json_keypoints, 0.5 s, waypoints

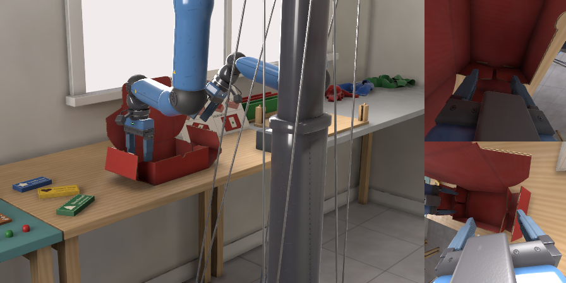R 399 -120 174, 38 43 -82, 35 -88 -30, 94. L 413 133 86, 1 1 -100, -100 -1 -1, 74. Base. Camera -1091 1334 675, 67 -69 -27, -71 -70 1
{"right": {"points": [353.5, -172.1, 272.3, 379.2, -69.6, 191.8, 419.6, -170.4, 157.1]}, "left": {"points": [412.3, 131.9, 206.1, 366.3, 133.0, 85.7, 460.1, 133.4, 86.5]}, "base": [0.0, 0.0, 0.000]}

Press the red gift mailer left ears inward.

{"right": {"points": [372.6, -250.9, 214.9, 437.4, -143.5, 171.1, 439.3, -233.7, 101.3]}, "left": {"points": [415.0, 133.0, 198.0, 367.9, 133.9, 78.1, 461.9, 134.4, 78.0]}, "base": [-0.1, 0.0, 0.000]}
